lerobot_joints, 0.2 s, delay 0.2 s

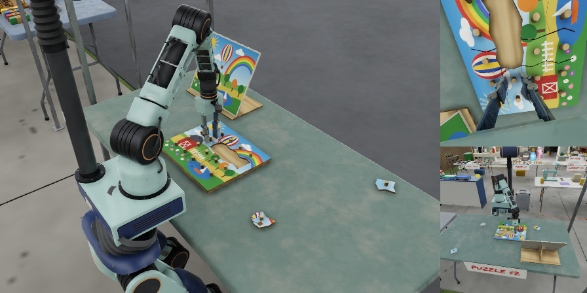R joints -20 46 18 101 -23 37 -45, 449 280 47, 0 0 -100, -99 -10 0, 34. Torso joints 329. Base. Camera -312 -888 1019, 46 66 -59, 81 -59 -3
{"j1.pos": -19.8, "j2.pos": 46.3, "j3.pos": 18.4, "j4.pos": 100.8, "j5.pos": -22.5, "j6.pos": 36.7, "j7.pos": -44.8, "grip.pos": 25, "t1.pos": 329.5, "forward.pos": 0.0, "left.pos": 0.0, "turn_left.pos": 0.0}

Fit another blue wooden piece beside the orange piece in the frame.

{"j1.pos": -15.2, "j2.pos": 41.8, "j3.pos": 18.7, "j4.pos": 101.7, "j5.pos": -24.1, "j6.pos": 40.4, "j7.pos": -50.9, "grip.pos": 25, "t1.pos": 329.4, "forward.pos": 0.0, "left.pos": 0.0, "turn_left.pos": 0.0}
